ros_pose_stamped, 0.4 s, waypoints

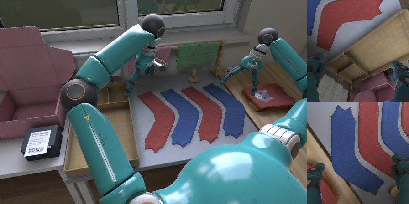R 392 -432 143, 5 32 -95, 72 64 25, 126, tips 0 -75 146, 12 74 147, -12 74 147. L 521 3 251, 23 12 -97, -47 88 0, 126, tips 0 75 145, 12 -74 147, -12 -74 147. Base. Camera -66 301 721, 64 -39 -65, -52 -85 0
right_pose: {position: {x: 0.3916, y: -0.4316, z: 0.1432}, orientation: {x: -0.391, y: -0.906, z: -0.157, w: 0.040}}
right_gripper: {position: 0.1261}
right_thumb: {thumb_x: 0.0000, thumb_y: -0.0749, thumb_z: 0.1456}
right_index: {index_x: 0.0115, index_y: 0.0736, index_z: 0.1467}
right_middle: {middle_x: -0.0115, middle_y: 0.0736, middle_z: 0.1467}
left_pose: {position: {x: 0.5210, y: 0.0030, z: 0.2511}, orientation: {x: -0.240, y: 0.962, z: 0.033, w: 0.126}}
left_gripper: {position: 0.1261}
left_thumb: {thumb_x: 0.0000, thumb_y: 0.0751, thumb_z: 0.1454}
left_index: {index_x: 0.0115, index_y: -0.0740, index_z: 0.1466}
left_middle: {middle_x: -0.0115, middle_y: -0.0740, middle_z: 0.1466}
base: {forward: 0.0000, left: 0.0000, turn_left: 0.000}

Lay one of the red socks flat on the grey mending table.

right_pose: {position: {x: 0.5153, y: -0.3758, z: 0.1101}, orientation: {x: -0.566, y: -0.813, z: -0.099, w: 0.092}}
base: {forward: -0.0001, left: 0.0003, turn_left: 0.000}
